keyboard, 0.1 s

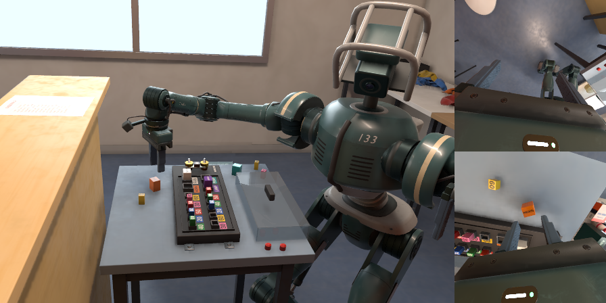R -179 536 1065, 0 100 0, -57 0 82, 43. L 411 359 483, 0 100 0, -66 0 75, 110. Base. Camera 620, 3 41 91, 100 -6 0

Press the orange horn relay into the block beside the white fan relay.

R> a1 f5 s1 q1
